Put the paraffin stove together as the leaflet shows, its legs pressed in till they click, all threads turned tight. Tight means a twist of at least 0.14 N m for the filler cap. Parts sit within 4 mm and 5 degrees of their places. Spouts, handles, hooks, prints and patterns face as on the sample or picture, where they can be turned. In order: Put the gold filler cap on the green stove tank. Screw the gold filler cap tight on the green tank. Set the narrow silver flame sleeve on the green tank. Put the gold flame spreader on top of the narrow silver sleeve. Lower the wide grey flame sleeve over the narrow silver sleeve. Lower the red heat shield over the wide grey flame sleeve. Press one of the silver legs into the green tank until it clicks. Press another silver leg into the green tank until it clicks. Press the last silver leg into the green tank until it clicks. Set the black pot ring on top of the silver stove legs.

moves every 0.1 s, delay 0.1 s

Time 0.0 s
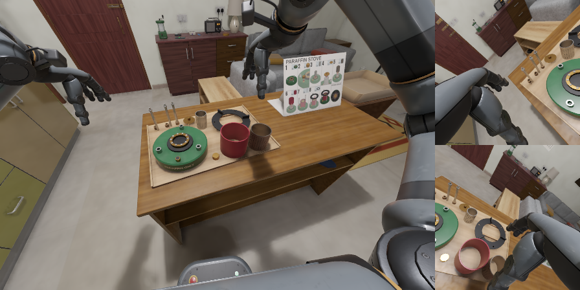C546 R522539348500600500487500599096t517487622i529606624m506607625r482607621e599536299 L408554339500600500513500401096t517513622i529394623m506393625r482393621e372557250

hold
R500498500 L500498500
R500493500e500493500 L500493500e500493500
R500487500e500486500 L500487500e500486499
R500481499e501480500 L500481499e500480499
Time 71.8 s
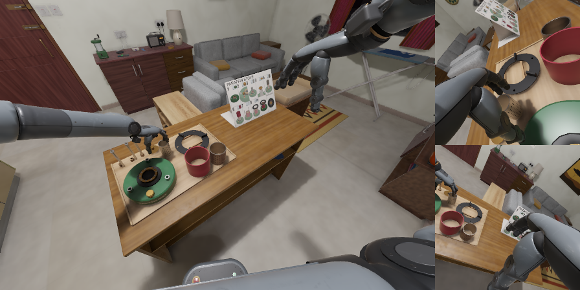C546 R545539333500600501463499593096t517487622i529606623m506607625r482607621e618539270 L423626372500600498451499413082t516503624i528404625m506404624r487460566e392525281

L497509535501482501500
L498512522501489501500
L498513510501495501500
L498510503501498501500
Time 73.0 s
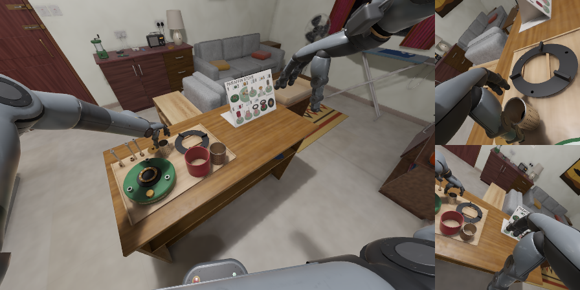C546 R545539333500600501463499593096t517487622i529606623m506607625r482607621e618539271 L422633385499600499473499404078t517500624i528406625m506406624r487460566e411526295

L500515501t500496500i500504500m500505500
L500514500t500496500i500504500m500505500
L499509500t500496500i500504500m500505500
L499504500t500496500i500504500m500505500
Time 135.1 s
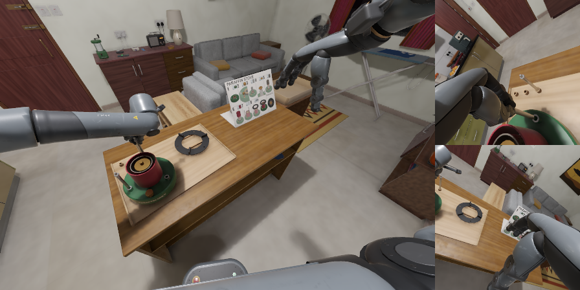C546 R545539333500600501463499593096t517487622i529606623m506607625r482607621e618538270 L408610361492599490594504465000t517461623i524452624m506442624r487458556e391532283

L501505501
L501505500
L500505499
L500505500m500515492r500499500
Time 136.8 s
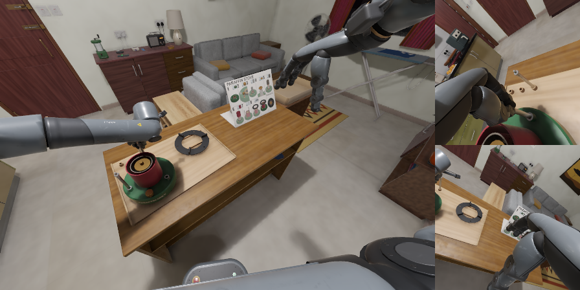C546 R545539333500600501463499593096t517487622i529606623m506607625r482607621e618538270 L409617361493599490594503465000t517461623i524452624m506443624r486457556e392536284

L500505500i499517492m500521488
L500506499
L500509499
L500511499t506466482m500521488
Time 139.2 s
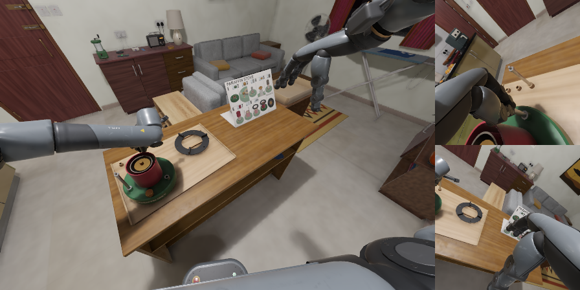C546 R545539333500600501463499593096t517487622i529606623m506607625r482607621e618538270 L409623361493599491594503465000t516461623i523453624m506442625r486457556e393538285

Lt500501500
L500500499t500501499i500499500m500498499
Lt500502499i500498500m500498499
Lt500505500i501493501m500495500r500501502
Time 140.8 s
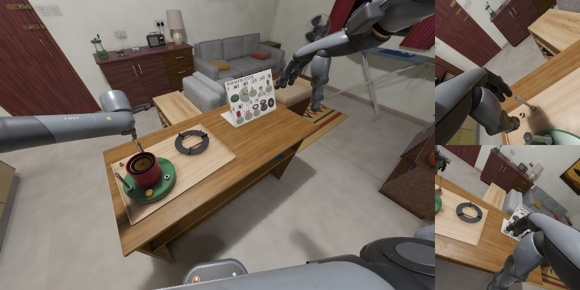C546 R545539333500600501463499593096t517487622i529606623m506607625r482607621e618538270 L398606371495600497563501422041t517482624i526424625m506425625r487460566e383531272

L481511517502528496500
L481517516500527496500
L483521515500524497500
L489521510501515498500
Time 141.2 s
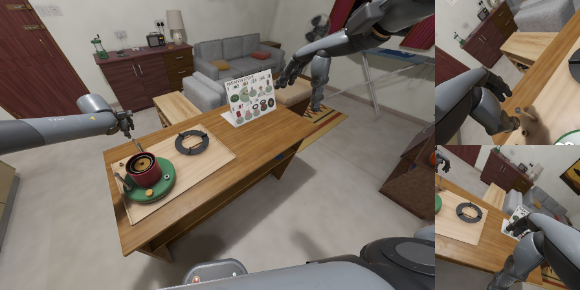C546 R545539333500600501463499593096t517487622i529606623m506607625r482607621e618538270 L390612378499600498526499403041t517482624i526424625m506425625r487460566e381533270

L496516504501506499500
L500508501
hold
L500500500
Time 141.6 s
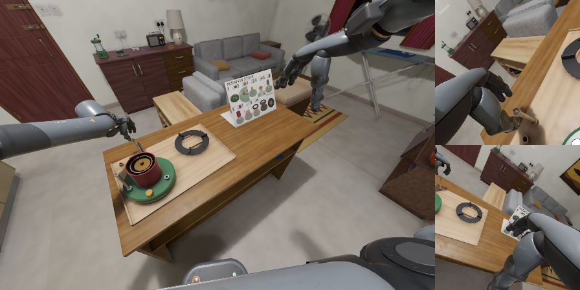C546 R545539333500600501463499593096t517487622i529606623m506607625r482607621e618538270 L388618379500600499516499401041t517482624i526424625m506425625r487460566e382536272

hold
L500501500t500497500i500504500m500503500
L500505500t500495500i499506500m500505500
L499510499500500501500t500495500i499506500
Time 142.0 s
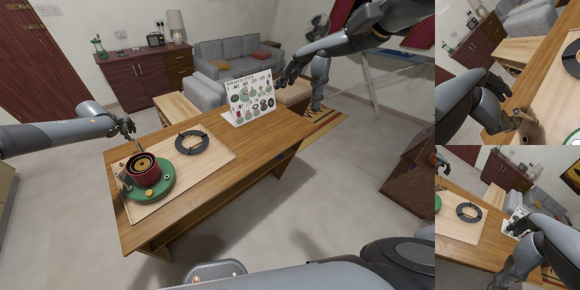C546 R545539333500600501463499593096t517487622i529606623m506607625r482607621e618538270 L388618380500600499517499401038t517481624i526426625m506426624r487460566e382537272

L499516499t500495500i499506500m500505500e502505504
L499519500t500496500i499506500m500505500e503506505
L500519500t500496500i499507500m500505500
L500517500t500496500i499507500m500505500
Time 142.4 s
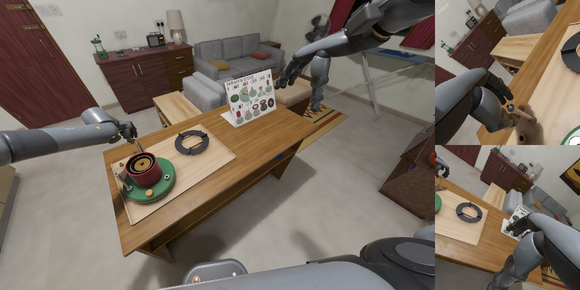C546 R545539333500600501463499593096t517487622i529606623m506607625r482607621e618538270 L388625379499600499516499401026t517475624i525434625m506432625r487460566e383539274

L500512500t500496500i499507500m500505500
L500508500t500496500i499507499m500505500
L500504500t500495500i499507499m500505500
Lt500495500i499506500m500505500
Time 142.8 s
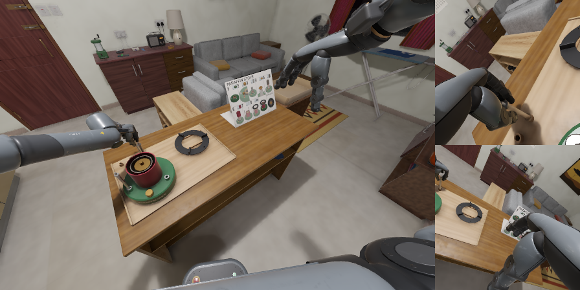C546 R545539333500600501463499593096t517487622i529606623m506607625r482607621e618538270 L388630380499600499516499401014t517471624i524442625m506438625r487460566e383542275

Lt500495500i500505500m500505500
Lt500495500i500504500m500505500
Lt500494500m500505500
Lt500499500m500501500
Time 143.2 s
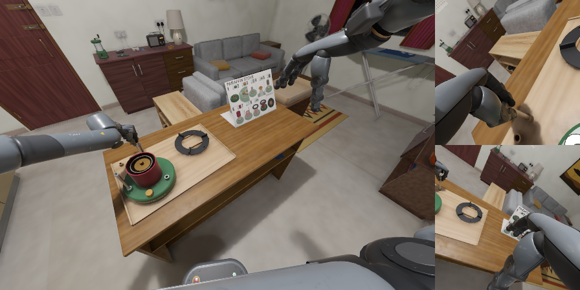C546 R545539333500600501463499593096t517487622i529606623m506607625r482607621e618538270 L388630380499600499516499401004t517466624i524448625m506443625r487460566e383542275

Lt501490497i500505498m500504498r500500499
Lt502481492i499510496m500509495r500500497
Lt503474488i499513494m500512493
Lt502476490i499511495m500513493r500500497
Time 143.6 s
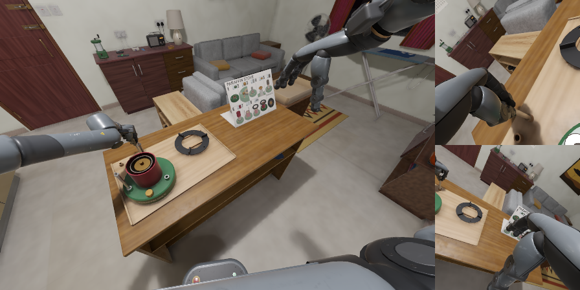C546 R545539333500600501463499593096t517487622i529606623m506607625r482607621e618538270 L388630379499600499517499401000t518462623i524451624m506444625r487460565e383542275

Lt502477490m500514492r500500497
Li499508497r500500497
Lm500515492r500500497
Lr500500497
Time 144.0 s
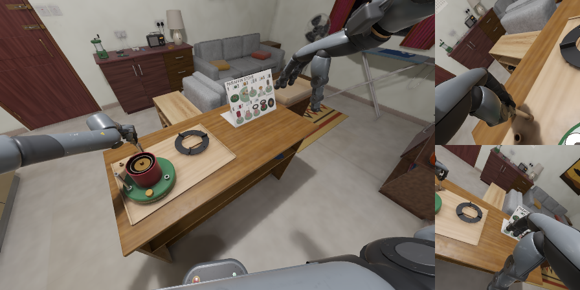C546 R545539333500600501463499593096t517487622i529606623m506607625r482607621e618538270 L388630379499600499517499401000t517462623i523453623m506444624r487460561e383542275

hold
hold
L500492500r500499498
L502483500
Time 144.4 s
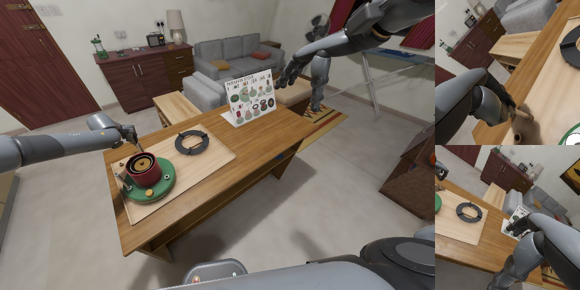C546 R545539333500600501463499593096t517487622i529606623m506607625r482607621e618538270 L388630379499600499516499401000t517462623i523453623m506444624r487460559e383542275

L511476501501501500500
L523474501501503500500t502477490r500499499
L534477499500505501500e502487501
L543480498499506501500e504487503
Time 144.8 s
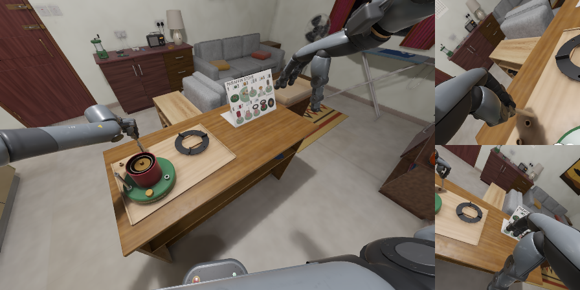C546 R545539333500600501463499593096t517487622i529606623m506607625r482607621e618538270 L395620380499600500514501401000t517462623i523453623m506444625r487459557e382538273

L546483493499507500500e503490502
L545485488500508500500i500506497r500499500e501491499
L543486482500508501500
L541486477499508501500
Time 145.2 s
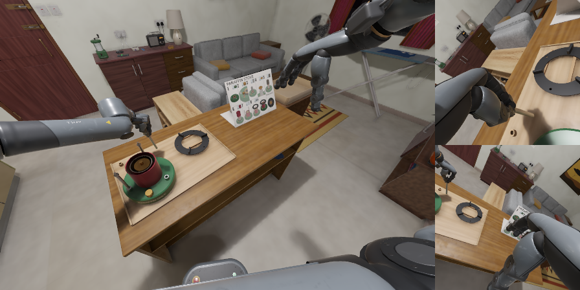C546 R545539333500600500463499593096t517487622i529606623m506607625r482607621e618538270 L415612376498600500502500400000t517461623i523454623m506444625r486458557e383533273

L538488471499509501500
L535490466500509500500
L529492461500509500500
L523494458499508501500m500517491e490492480
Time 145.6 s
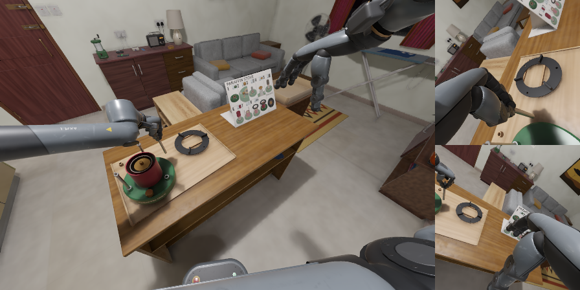C546 R545539333500600500463499593096t517487622i529606623m506607625r482607621e618538270 L431607363496600501489500401000t516461623i523453623m506443625r486457557e381530269

L518496454499508500500e490492477
L513499453499508500500e489494473
L508502458499506500500
L504505465499505500500
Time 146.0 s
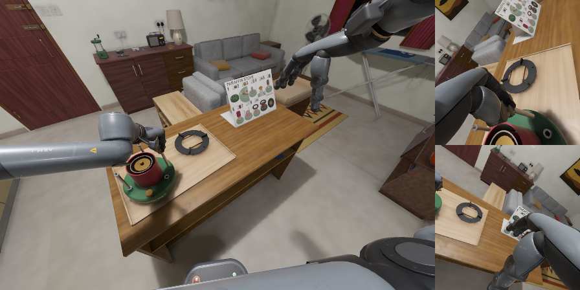C546 R545539333500600501463499593096t517487622i529606623m506607625r482607621e618538270 L439606343495600501477500403000t516461623i523453623m506443625r486457557e376527259

L501509477
L499511488500501500500i500505498
L499507496
L500503499499501500500
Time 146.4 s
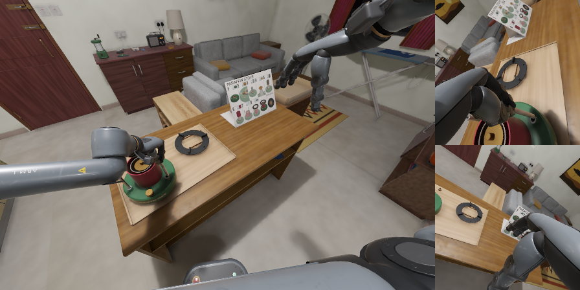C546 R545539333500600501463499593096t517487622i529606623m506607625r482607621e618538270 L439609334495600501474500403000t517461623i523453623m506443625r486457557e374529252

hold
hold
L500501500501500503500
L500502500502500506500
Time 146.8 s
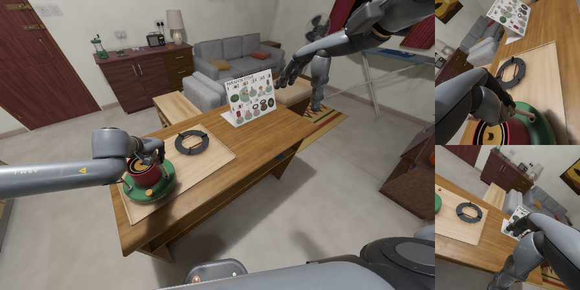C546 R545539333500600501463499593096t517487622i529606623m506607625r482607621e618538270 L439610334495600501473499404000t517461623i523454623m506443625r486457557e374529252

L501503499502500507500m500518490
L501503499502500505500
hold
hold
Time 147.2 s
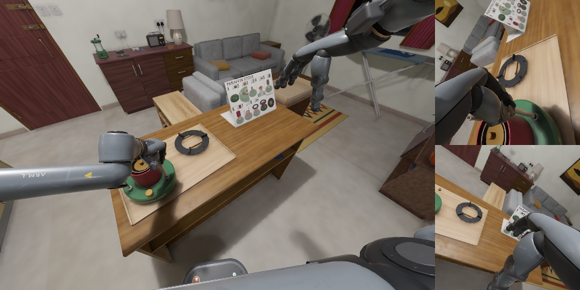C546 R545539333500600501463499593096t517487622i529606623m506607625r482607621e618538270 L439611334486599503473500404000t517461623i523453623m506443625r486457557e374530254

hold
hold
hold
L500502501
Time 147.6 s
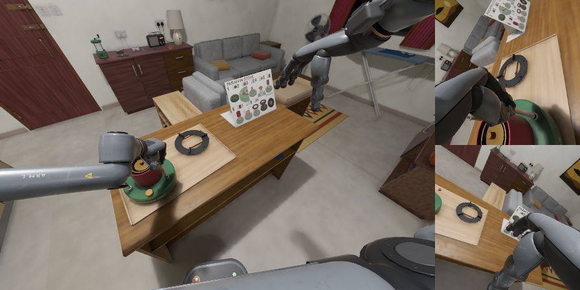C546 R545539333500600501463499593096t517487622i529606623m506607625r482607621e618538270 L439611334486599503473500404000t517461623i523453623m506443625r486457557e374530254

L499504501
L499505500
L500505500
L501505500
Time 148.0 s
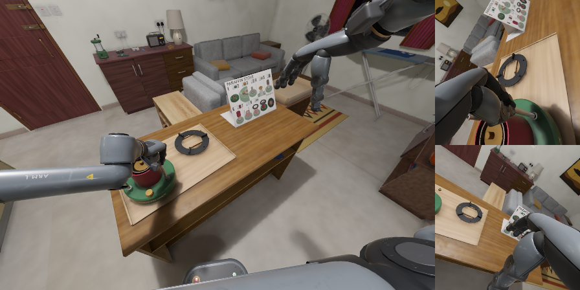C546 R545539333500600501463499593096t517487622i529606623m506607625r482607621e618538270 L439613335486599503473500404000t517461623i523453623m506443625r486457557e374531255

L501505500
L500506499501500501500t502479491i500505498m500518489
L500506499
L500505500
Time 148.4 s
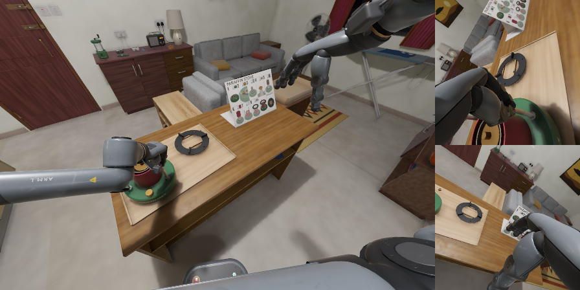C546 R545539333500600501463499593096t517487622i529606623m506607625r482607621e618538270 L439615334486599504473500404000t517461623i523453623m506443625r486457557e374532256

L500505500
L500504499
hold
hold
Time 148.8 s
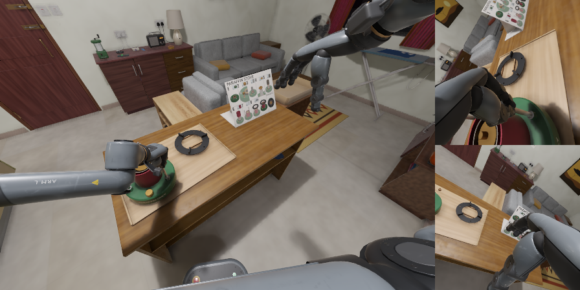C546 R545539333500600501463499593096t517487622i529606623m506607625r482607621e618538270 L439617334486599504473500404000t517461623i523453623m506443625r486457557e374533256

L500500500
hold
Lt504470485i499509495m500522485
L500501500t504468484i499510495m500523485
L500503500t504467483i499511495m500524484
L500504500
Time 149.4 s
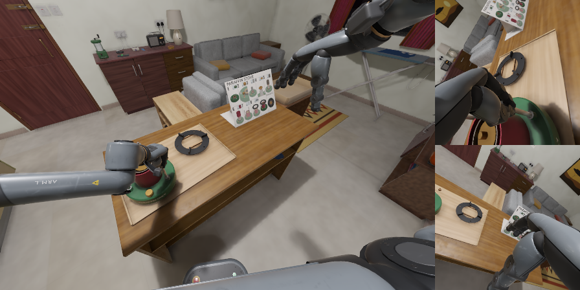C546 R545539333500600501463499593096t517487622i529606623m506607625r482607621e618538270 L439618334486599504473500404000t517461623i523453623m506444624r486457557e374533257

L500506499
L499509500
L498511500
L498512500
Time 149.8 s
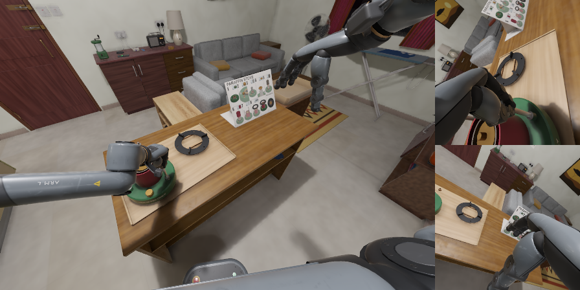C546 R545539333500600501463499593096t517487622i529606623m506607625r482607621e618538271 L440618335485599505473501404000t516461623i523453624m506444624r486457557e374534258

L498514500
L498516500t506466482i499516492m500518491
L498518499
L498520499
